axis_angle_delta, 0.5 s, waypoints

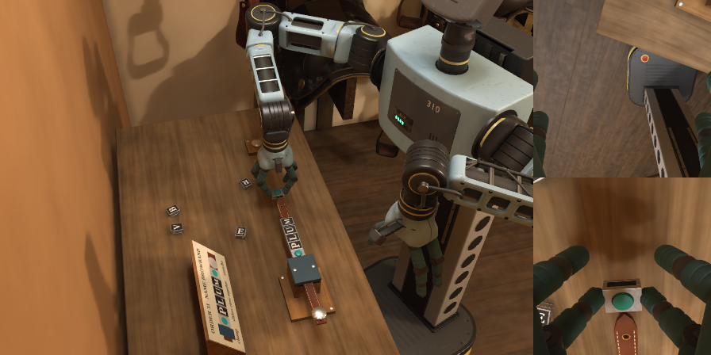R 379 -188 70, 0 0 -100, -92 39 1, 44, tips 19 -30 131, 19 30 131, -19 21 134, -19 -21 133. L 400 261 269, 0 0 -100, 0 -100 0, 112, tips 19 66 131, 19 -66 131, -19 -66 131, -19 66 131. Base. Camera 924 654 1071, -38 -61 -70, -84 54 -1

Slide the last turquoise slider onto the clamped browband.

right position: 0.9 2.5 0.0; rotation: 0.19 -0.06 0.98 0.3; gripper: 4.3; thumb: 0.0 0.1 0.0; index: 0.0 0.0 0.0; middle: 0.0 -1.2 -0.3; ring: 0.0 1.2 -0.3
left position: 0.0 0.0 0.0
base: 0.0 0.0 0.0
